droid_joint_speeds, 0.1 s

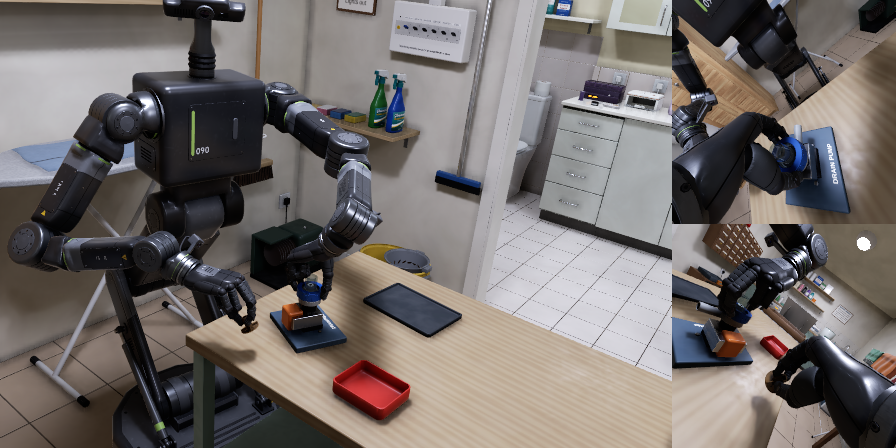R joints 2 38 -17 121 34 -36 4, 458 -167 878, 46 27 -85, 74 42 53, 5, tips 15 36 124, 24 56 125, 6 57 126, -10 43 56, -22 42 51. L joints 83 -3 -91 39 115 -105 -126, 471 -9 905, 0 -1 -100, 99 17 0, 49, tips 20 -14 125, 23 -79 126, 4 -77 125, -10 -43 56, -22 -42 51. Torso joints 310. Base. Camera 1329 -766 1541, -67 63 -39, 66 75 9

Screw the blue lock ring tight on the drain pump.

[0.00, 0.00, 0.00, 0.00, 0.00, 0.01, 0.00, 1.00, 0.000, 0.000, 0.000, 0.000, 0.000, 0.000, 0.000, 0.000, 0.000, 0.000, 0.000, 0.000, 0.000, 0.000, 0.000, 0.00, 0.15, 0.02, 0.19, 0.12, 0.21, 0.34, 0.48, 0.015, 0.067, 0.006, 0.000, -0.037, 0.001, -0.005, -0.036, 0.006, 0.000, 0.000, 0.000, 0.000, 0.000, 0.000, 0.001, 0.000, 0.000, 0.00]
